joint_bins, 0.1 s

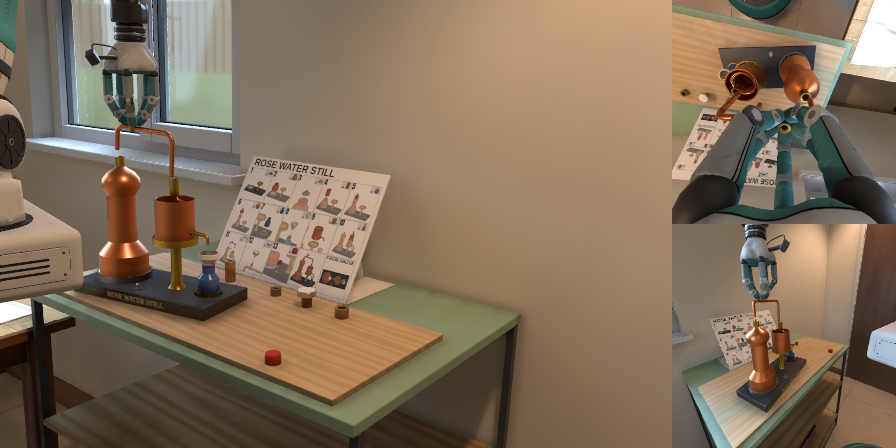R joints -45 16 92 0 72 -14, 436 380 380, 0 0 -100, 51 86 0, 10, tips 0 -12 147, 13 -4 147, 9 11 146, -7 11 147, -12 -4 146. Torso joints 774. Base. Camera -105 -936 492, 62 75 -23, 78 -63 3

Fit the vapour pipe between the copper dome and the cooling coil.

127 129 128 125 128 131 0 128 128 128 128 128 128 128 128 128 128 128 128 128 128 128 128 128 128 128
